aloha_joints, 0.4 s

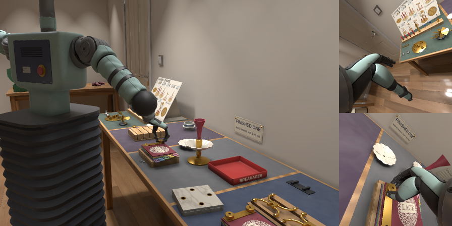R joints -11 57 -28 128 42 -114 145, 265 -383 866, 1 1 -100, 46 -89 -1, 17, tips 14 24 104, 19 54 105, 4 53 104. L joints -67 106 56 121 85 -47 55, 378 414 1104, 0 0 -100, -100 0 0, 81, tips 13 10 103, 18 -89 104, 3 -90 105. Torso joints 358. Base. Camera -793 -1026 1289, 85 48 -23, 49 -87 0
[-1.171, 1.853, 0.978, 2.120, 1.481, -0.813, 0.961, 1.00, 0.013, 0.010, 0.103, 0.018, -0.089, 0.104, 0.003, -0.090, 0.105, -0.185, 0.987, -0.491, 2.229, 0.727, -1.986, 2.528, 0.21, 0.014, 0.024, 0.104, 0.019, 0.054, 0.105, 0.004, 0.053, 0.104, 0.358, 0.000, 0.000, 0.000]

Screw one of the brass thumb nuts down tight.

[-1.170, 1.852, 0.979, 2.122, 1.480, -0.815, 0.963, 1.00, 0.013, 0.010, 0.103, 0.018, -0.089, 0.104, 0.003, -0.090, 0.105, -0.173, 0.730, -0.353, 2.164, 0.871, -2.386, 2.771, 0.03, 0.015, 0.042, 0.098, 0.017, 0.042, 0.101, 0.004, 0.049, 0.102, 0.358, 0.000, 0.000, 0.000]
